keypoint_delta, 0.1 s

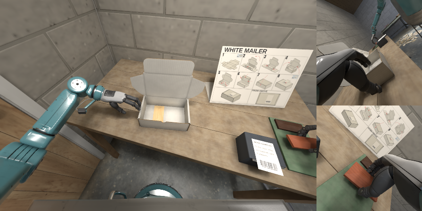R 627 467 178, 1 100 3, 13 -3 99, 51, tips 16 10 124, 21 75 125, 4 76 125. L -130 430 316, 47 88 -1, -88 47 2, 72, tips 15 -3 125, 21 -90 126, 4 -90 126. Base. Head 0 52. Camera 520, 0 78 62, 100 0 0

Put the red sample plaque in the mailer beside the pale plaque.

R499460500502500514498500486t501521497i500488498m500493499 L500500500504498500496502500t500499500i500500500m500500500 B500500500 E501500
